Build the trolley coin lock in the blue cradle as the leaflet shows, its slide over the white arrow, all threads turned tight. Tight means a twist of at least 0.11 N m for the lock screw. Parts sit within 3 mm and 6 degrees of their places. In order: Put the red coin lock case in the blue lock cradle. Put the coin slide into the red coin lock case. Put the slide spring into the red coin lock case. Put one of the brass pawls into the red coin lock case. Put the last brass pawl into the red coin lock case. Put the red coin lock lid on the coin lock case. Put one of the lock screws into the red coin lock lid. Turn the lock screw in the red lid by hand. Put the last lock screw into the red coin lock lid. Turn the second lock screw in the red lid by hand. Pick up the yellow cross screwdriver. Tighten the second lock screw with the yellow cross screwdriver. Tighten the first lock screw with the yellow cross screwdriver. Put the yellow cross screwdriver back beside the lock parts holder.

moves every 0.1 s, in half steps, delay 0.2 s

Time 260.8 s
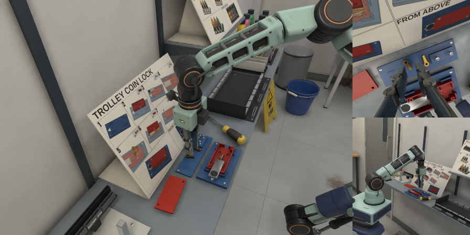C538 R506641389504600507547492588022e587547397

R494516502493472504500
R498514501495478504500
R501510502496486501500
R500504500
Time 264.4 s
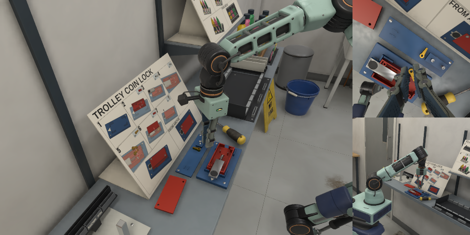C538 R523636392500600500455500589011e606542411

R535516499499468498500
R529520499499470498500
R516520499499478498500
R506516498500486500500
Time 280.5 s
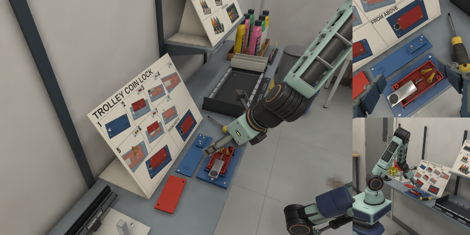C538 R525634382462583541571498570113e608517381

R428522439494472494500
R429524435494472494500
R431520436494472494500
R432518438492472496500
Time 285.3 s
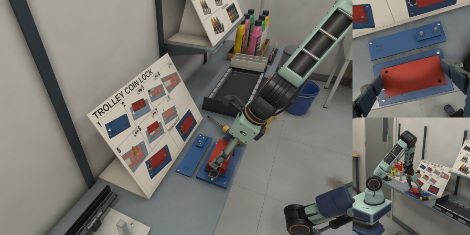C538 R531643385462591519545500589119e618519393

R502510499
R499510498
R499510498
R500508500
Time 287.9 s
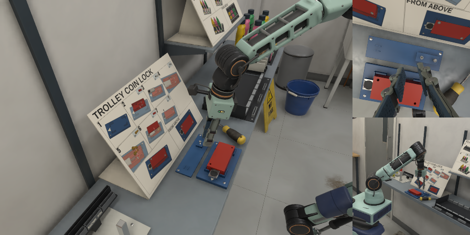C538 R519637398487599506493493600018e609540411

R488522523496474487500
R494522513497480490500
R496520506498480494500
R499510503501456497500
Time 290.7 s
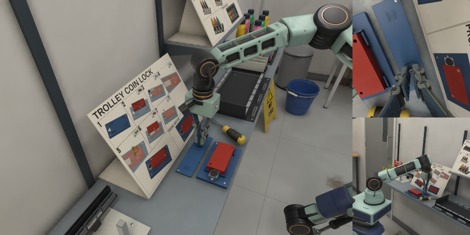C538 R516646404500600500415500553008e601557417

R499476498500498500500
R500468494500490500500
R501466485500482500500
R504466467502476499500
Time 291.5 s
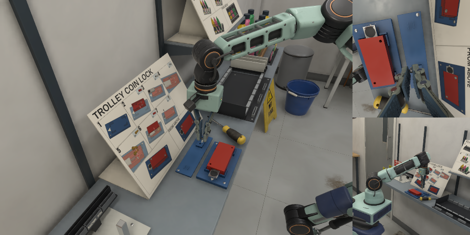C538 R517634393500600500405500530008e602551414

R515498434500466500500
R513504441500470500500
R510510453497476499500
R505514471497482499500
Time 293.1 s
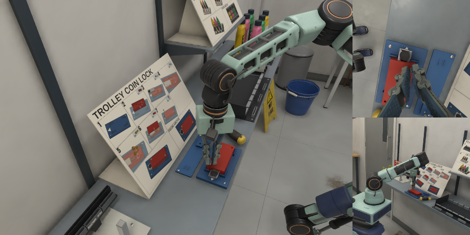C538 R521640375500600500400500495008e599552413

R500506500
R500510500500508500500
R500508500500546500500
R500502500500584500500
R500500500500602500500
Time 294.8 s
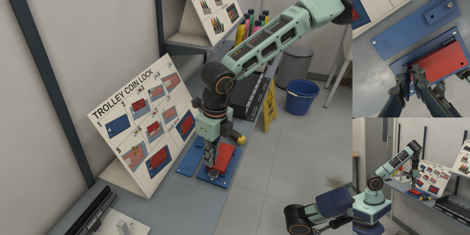C538 R521642375500600499581500559008e598534396

R501500502500606500500
R501500502500608500500
R501500502500604500500e496486474
R501500502500606500500e498494486
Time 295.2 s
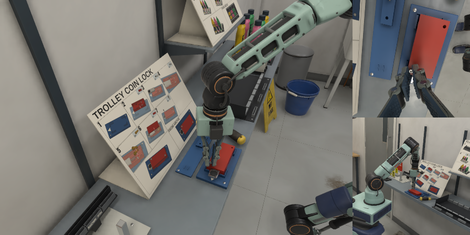C538 R521642375500600499598500483008e597529389

R501500502500606500500
R501500502500606500500
R501500502500600500500
R501500502500562500500
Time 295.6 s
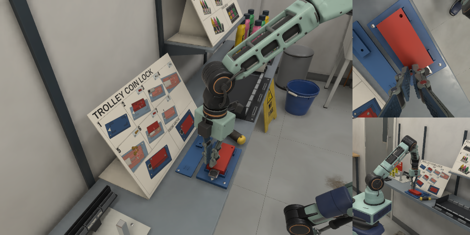C538 R521642375500600500555500417008e597527384

R500500500500522500500
hold
hold
R501500502500500500510
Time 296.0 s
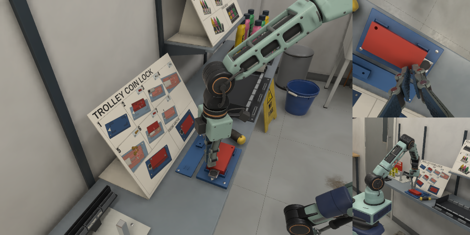C538 R521642375500600500530500405007e596526382

R501500502500500500507
hold
hold
R499500498500492500500
R499498498500456500500
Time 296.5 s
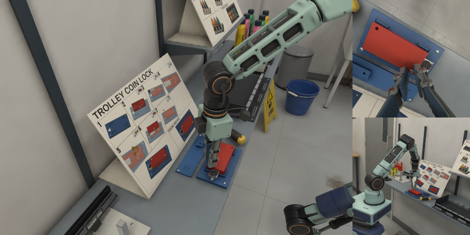C538 R522642376500600500530500405015e597526382

R500498500500416500500
R500500500500400500500e503516537
R500500500502396499500
R500500500502396499500
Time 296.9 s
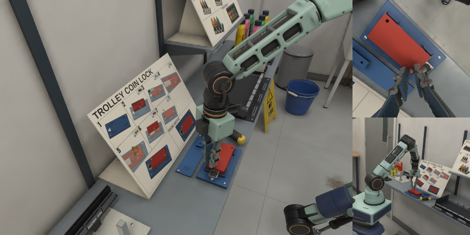C538 R522642376500600500567500426015e597528387

R500500500500398500500
R500500500500398500500
R500500500500396500500
R500500500502396499500e503526535
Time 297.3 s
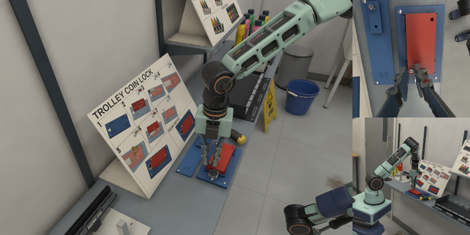C538 R521642376500600500600500495015e598532393

R500502500502396499500
R502502499500396500500
R500500500500396500500
R500500500500394500500
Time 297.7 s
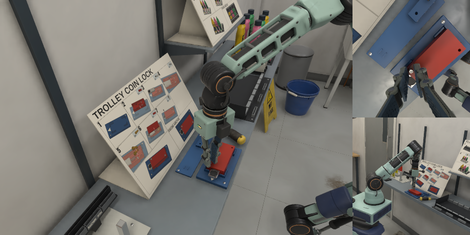C538 R521642375500600500573500568015e599537400

R500502500500396500500
R500502500500398500500
R500500500500398500500
R500500500500396500500e502532527
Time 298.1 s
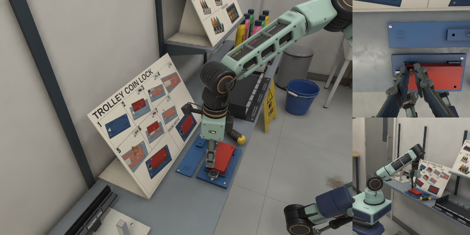C538 R521642376500600500502500600015e599543406

R500500500500394500500
R500500500500396500500
R499500498500396500500
R500502500500394500500
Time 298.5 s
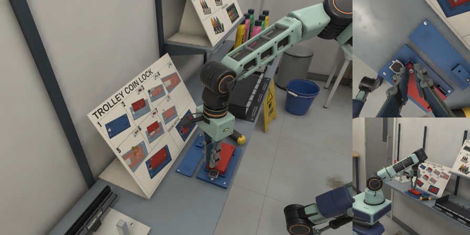C538 R521642376500600500431500572015e599549411

R500502500502394499500e500532519
R500500500501394502500
R500500500500396500500
R502500499500398500500
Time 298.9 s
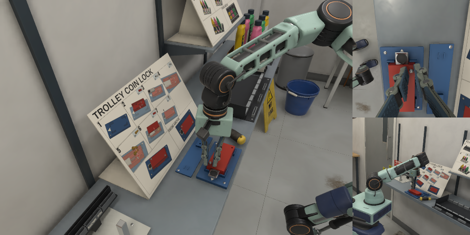C538 R521642375500600500400500500015e599556415

R499502498500396500500
R500500500502398499500e497528509
R500500500502394499500
R500502500500394500500
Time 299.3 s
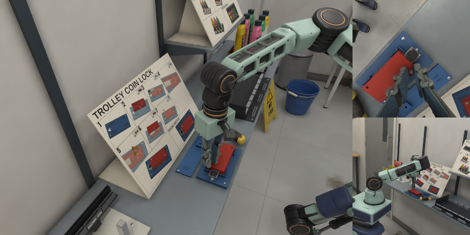C538 R521642375500600499429499430015e599561417

R500502500500396500500
R500502500500396500500e498524507
R500502500500404500500
R500502500502442499500
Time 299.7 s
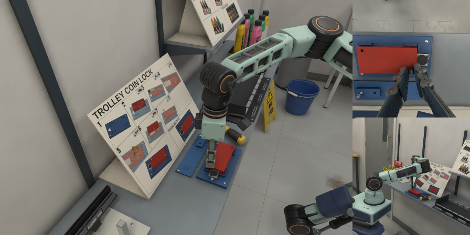C538 R521642375500600499501499400015e598566419

R500502500502478499500
hold
hold
R498500501
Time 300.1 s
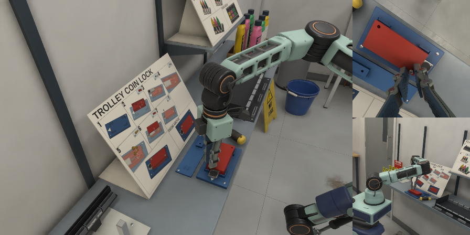C538 R521642375501600500537500407015e598567419

R498498501500500500493
R498498501500500500485
hold
hold
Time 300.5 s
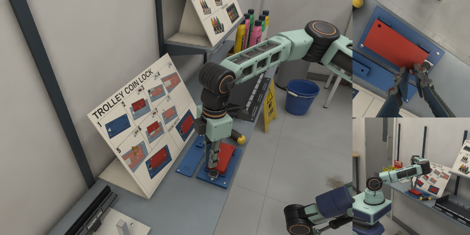C538 R521642376501600500537500407009e598567419

hold
hold
R500500500500508500500
R500500500500544500500
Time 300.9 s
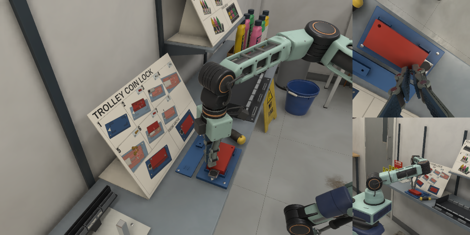C538 R521642376501600500537500407008e598567419

R500500500500582500500e504488499
R500500500500598500500
R500500500498604501500
R500500500501602502500e505480496
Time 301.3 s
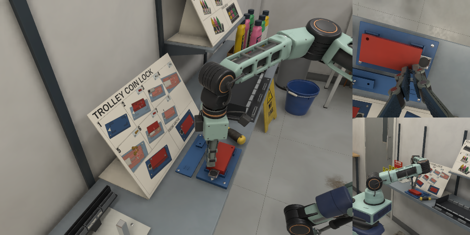C538 R521642376501600500485500401008e598565418

R500500500500602500500
R500500500500604500500
R500500500500604500500
R500500500500602500500
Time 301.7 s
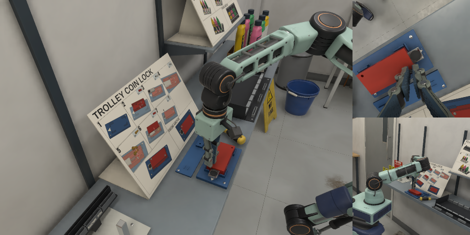C538 R521642376500600500419500441008e599559416

R498500501500604500500e503480491
R498500501500604500500
R498500501500602500500
R500500500501604502500
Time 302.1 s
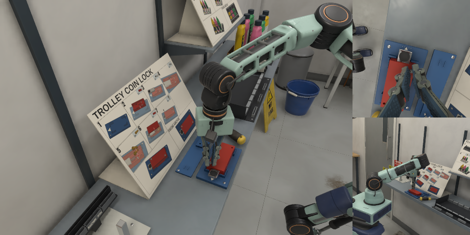C538 R521642376500600500401500515008e599554414

R500500500501604502500
R498500501500604500500e501476485
R498500501500602500500
R498500501500602500500
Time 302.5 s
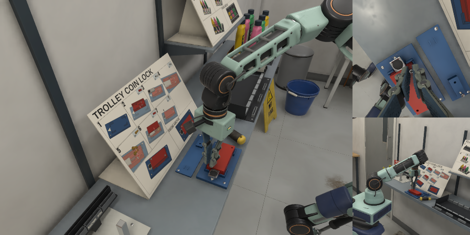C538 R521642376500600500441500581008e599548410

R498500501501604502500
R499500503501602502500
R499500503500600500500
R499500503500602500500e497478478
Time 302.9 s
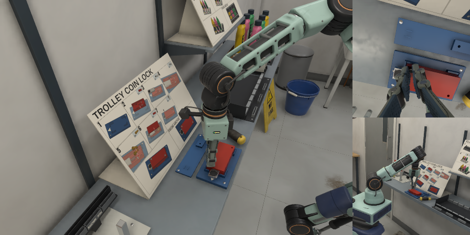C538 R521642375500600500516500599008e599542405

R498500501500604500500
R498500501501602502500
R498500501500602500500
R499500503500604500500
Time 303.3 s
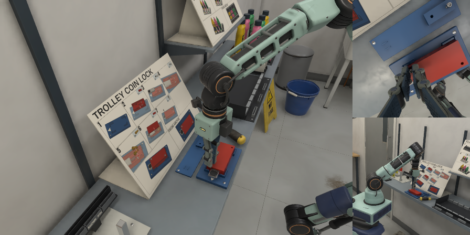C538 R521642375501600500581500559008e598537399

R499500503500602500500
R498500501503602501500
R498500501502602499500
R499500503500604500500e498484473
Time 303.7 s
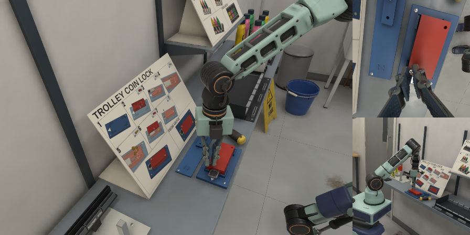C538 R521642375501600499599499485008e597531392

R499500503500602500500
R499500503501604502500
R498500501501598502500
R498500501500560500500
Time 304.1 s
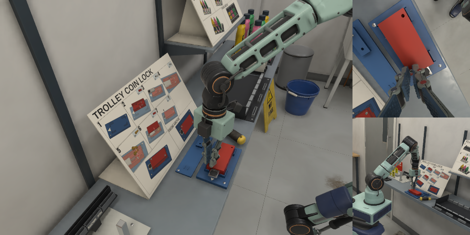C538 R521642375501600499558499419008e597528386

R498500501500520500500
hold
hold
R499500503500498500510
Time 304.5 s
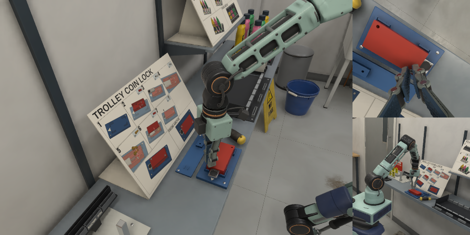C538 R521642375500600499534499406008e596527383

R498500501500498500507
hold
hold
R502500499500476500500
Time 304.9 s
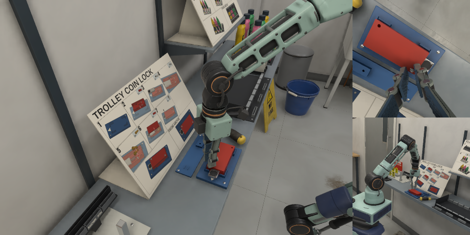C538 R521642376500600499535499406015e596527383

R500500500500434500500
R501500502500406500500
R500498500500398500500
R502498499502396499500e505518536
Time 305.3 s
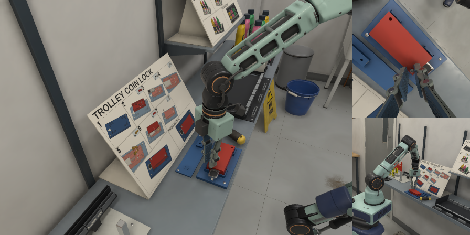C538 R521642376500600499570499429015e597528387

R500500500503398501500
R500502500500398500500
R500500500500398500500
R500500500500396500500
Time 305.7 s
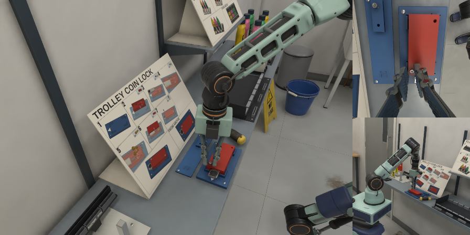C538 R521642376500600500600500499015e598532394

R500500500500396500500
R500502500502396499500
R500502500500398500500
R500500500500398500500e504530532
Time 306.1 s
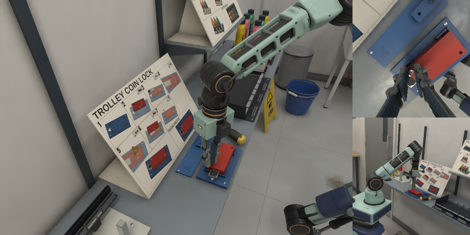C538 R521642376500600500570500571015e598537400

R501500502500396500500
R500502500500396500500
R500502500500398500500
R500500500500398500500
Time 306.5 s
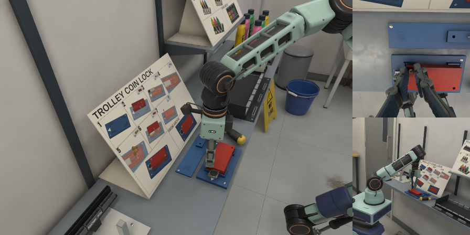C538 R521642376500600500499500600015e599544406

R499500498500398500500
R502500499500396500500e501532523
R500500500501396502500
R500502500501396502500
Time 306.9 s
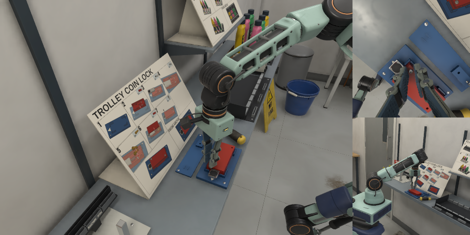C538 R521642376500600500429500570015e599550411

R500502500502396499500
R500500500502398499500
R500500500500396500500e499532515
R500500500500396500500
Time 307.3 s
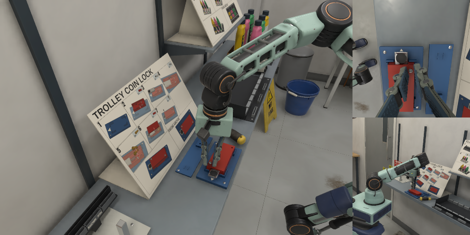C538 R521642376500600500400500500015e599555414

R500502500500396500500
R502500499502396499500
R500500500502396499500
R500500500500396500500e497528509
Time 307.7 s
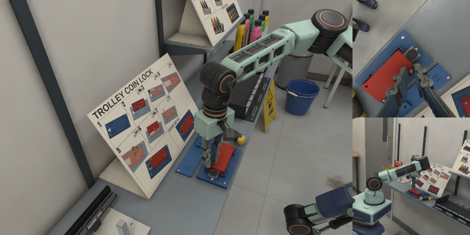C538 R521642376500600500430500429015e599561417

R500502500500396500500
R500502500500398500500
R499502498500398500500
R500502500502422499500e495520504
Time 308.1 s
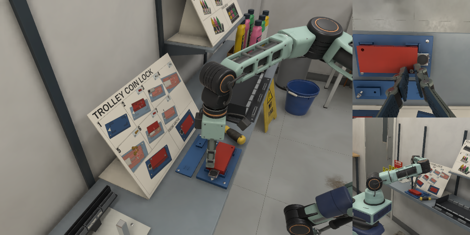C538 R521642376500600499502499400015e599566419

R500502500502462499500
hold
hold
hold
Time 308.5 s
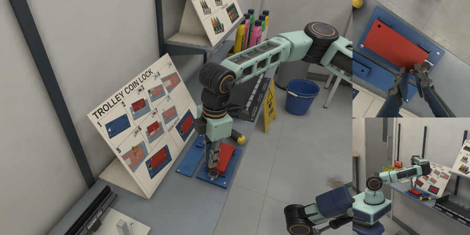C538 R521642376500600500537500407015e598568419

R500500500500500500493
R500500500500500500493
R500500500498500501485
R500500500
R500500500500500500500
hold
